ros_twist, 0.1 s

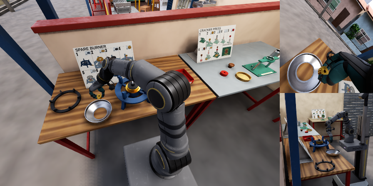R 435 261 978, 1 0 -100, 10 100 0, 22, tips 13 22 104, 18 56 105, 3 57 105. Base. Camera 13 139 1456, 62 -17 -77, -27 -96 0

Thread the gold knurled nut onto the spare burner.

twist: {linear: {x: 0.088, y: -0.235, z: 0.015}, angular: {x: -0.03, y: -0.01, z: 0.42}}
gripper: {position: 0.007}
thumb: {thumb_x: 0.000, thumb_y: 0.000, thumb_z: 0.000}
index: {index_x: 0.000, index_y: 0.000, index_z: 0.000}
middle: {middle_x: 0.000, middle_y: 0.000, middle_z: 0.000}
cmd_vel: {linear: {x: 0.000, y: 0.000}, angular: {z: 0.00}}
